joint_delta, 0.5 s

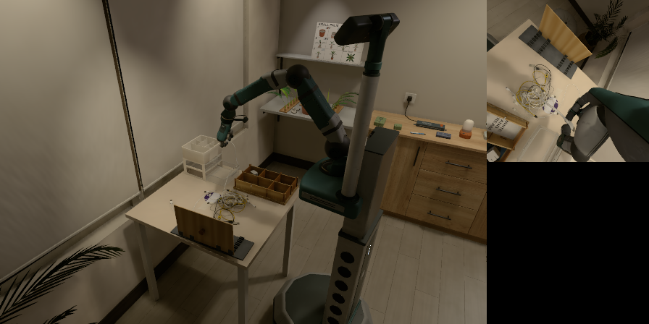R joints -7 31 93 41 -78, 619 42 374, 16 -57 -80, 21 82 -54, 0, tips 17 35 106, 19 55 108, 6 44 63. Torso joints 756. Base. Camera -329 1239 1151, 50 -70 -51, -82 -58 0

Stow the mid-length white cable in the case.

R499349473723126500t501507497i501494496m500500500 B500500500
